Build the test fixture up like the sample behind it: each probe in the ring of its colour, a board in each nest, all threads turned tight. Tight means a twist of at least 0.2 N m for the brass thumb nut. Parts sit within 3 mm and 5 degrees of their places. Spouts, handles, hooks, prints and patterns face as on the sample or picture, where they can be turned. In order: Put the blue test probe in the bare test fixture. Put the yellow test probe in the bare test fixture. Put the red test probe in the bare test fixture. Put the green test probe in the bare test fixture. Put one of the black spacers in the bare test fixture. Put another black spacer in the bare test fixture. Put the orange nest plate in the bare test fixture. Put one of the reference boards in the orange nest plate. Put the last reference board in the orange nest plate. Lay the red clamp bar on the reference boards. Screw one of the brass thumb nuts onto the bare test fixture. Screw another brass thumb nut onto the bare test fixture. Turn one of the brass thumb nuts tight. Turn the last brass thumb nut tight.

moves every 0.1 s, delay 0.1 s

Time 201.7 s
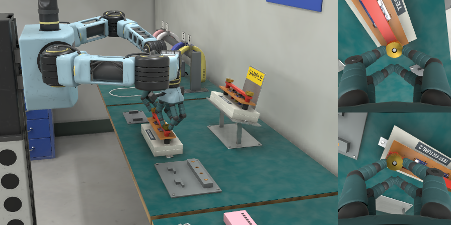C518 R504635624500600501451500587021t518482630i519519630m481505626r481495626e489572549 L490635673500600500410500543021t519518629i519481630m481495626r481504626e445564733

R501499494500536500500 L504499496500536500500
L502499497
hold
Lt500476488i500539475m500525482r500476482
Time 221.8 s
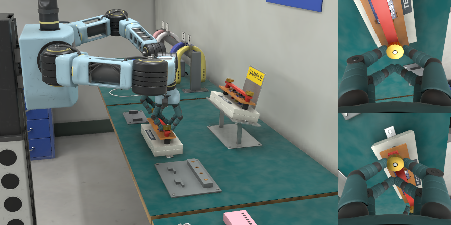C518 R500635627501600510401500517021t518483630i519520631m481504626r481494626e488573546 L489635673501599510400500510021t520519630i519482631m481495626r481505626e448562730

R501499499500518500500i498456469 L500499500
Ri498456469
Ri498456469
Ri498456469
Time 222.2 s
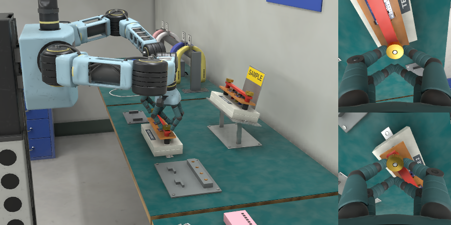C518 R501635626503600509405500531021t517483630i519519631m481504626r481494626e488574546 L489635673501599510401499513021t520519630i519482631m481495626r481505626e448562730

Ri498456469 Li501544468
Ri498456469
Ri498456469
Ri498456469 L500499500500504500500
Ri498456469 L500499500500507500500
Ri498456469 L501499500500509500500
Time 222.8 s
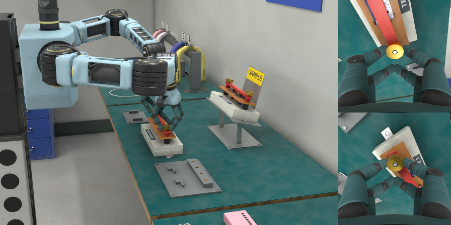C518 R501635626503600509405500531021t517483630i519519631m481504626r481494626e488574546 L489635673501599510401499515021t520519630i519482631m481495626r481505626e448562730

Ri497456469 L501499500500509500500
Ri497456469 L500499500500507500500
Ri497456469
Ri497456469
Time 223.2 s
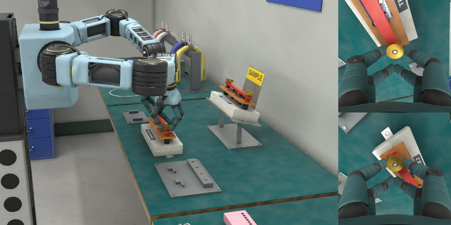C518 R501635626503600509405500531021t517483630i519519631m481504626r481494626e488574546 L489635673502599510403499522021t520519630i519482631m481495626r481505626e448562730

Ri497455469 Li501544468
Ri497455469 Li501544468
Ri497455469 Li501544468
Rt501524489i498464479m500478485r500523485 Lt499475489i501536479m500523485r500478485
R499498500t501509497i499486495m500492496r500508496 L500498500t500491497i501514495m500508496r500492496
R499497500t500499500i500501500m500501500r500499500 L500497500t500501500i500499500m500499500r500501500
Rt500497500i500503500m500503500r500497500 L499497499t500503500i500497500m500497500r500503500
R499495500t500496500i500505500m500504500r500496500 L499495499t500504500i500495500m500496500r500504500
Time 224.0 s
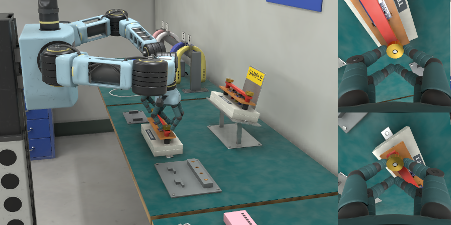C518 R501635626503600509405500531025t518480631i519521631m481506626r481493627e488573546 L489635673502599510403499523025t520521631i519480631m481493627r481507627e448562730

R499487500t501490500i500510500m500516503r500486503 L499487500t499509500i500491500m500484503r500515503
R499478500500499499500i500507500m500518504r500484504 L499478500t499509500m500483504r500517504
R498466498500494499500t501495500i500503500m500516503r500485503 L498466501500495500500t499503500i500495499m500485503r500516503
R497459495500489500500m500510502r500490502 L496459503500489500500m500491502r500510502
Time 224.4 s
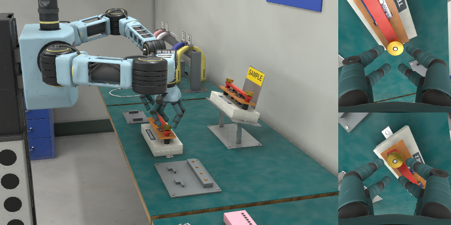C518 R501631626503599510405500531042t518471631i519529631m481520629r481480629e488571545 L489631673502599510403499523041t519530631i519472632m481480630r481520630e447559730

R495458485500484500500t500501500 L488458511500483500500m500494501
R491462473500480500500m500503501 L480462520500480500500
R488469462499478500500 L473469529500478500500r500502500
R486476456499478500500r500499500 L468476534500478500500e463492527
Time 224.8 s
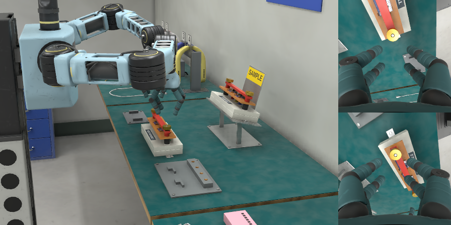C518 R500618621502599510401500514041t519472631i519529631m481527631r481473631e485567539 L486618677501600510400500506041t519528631i519471631m481473631r481527631e441555735

R486482455499479500500m500501500e475495461 L467481535500479500500r500501500
R487486458499481501500 L469485532500481501500
R489489464499484501500 L474489527501484501500
R492492472499487501500 L480492521501487501500
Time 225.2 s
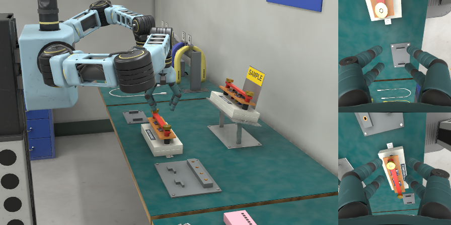C518 R496612607500599510400501491041t518472631i519529631m481528631r481472631e477566527 L476612687499600509401500483041t519528631i519471631m481472631r481528631e428554743

R495495483 L488495514
R497497491
hold
hold
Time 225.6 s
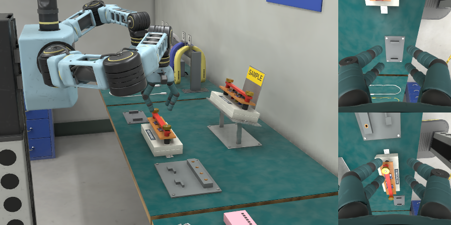C518 R494610602498600510402500482041t518472631i519529631m481528631r481472631e474566524 L472610692498600510403500475041t519528631i519471631m481472631r481528631e425555745

L498500500
hold
hold
hold
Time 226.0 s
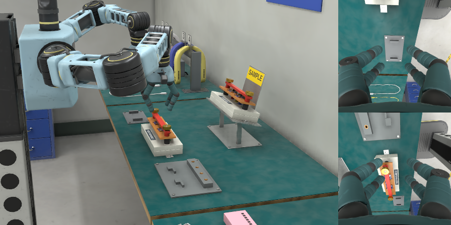C518 R494610602498600509402500482041t518472631i519529631m481528631r481472631e474566524 L472610692497599510403500475041t519528631i519471631m481472631r481528631e425555745

hold
hold
hold
hold
